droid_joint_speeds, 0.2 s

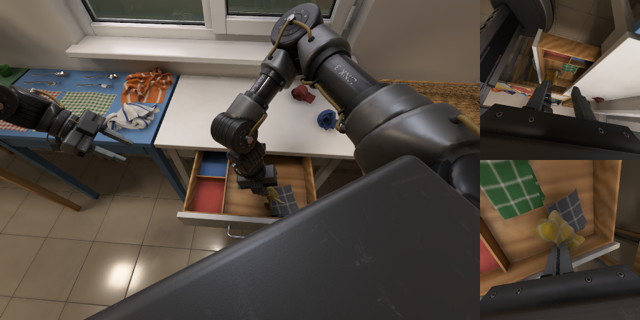R joints 91 15 -125 128 -71 -4 49, 310 -216 807, -20 -25 -95, -45 -83 32, 3. L joints 99 29 -116 81 -43 50 38, 541 123 958, -34 -62 -71, 87 -49 0, 46. Torso joints 721. Base. Head -26 57. Camera 113 -30 1403, 49 -24 -84, -44 -90 0

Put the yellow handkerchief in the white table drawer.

[-0.16, -0.26, -0.05, -0.39, -0.08, 0.18, -0.06, 0.97, 0.00, 0.01, 0.00, 0.01, 0.00, -0.01, 0.00, 0.58, 0.003, 0.000, 0.000, 0.00, 0.00, 0.00]
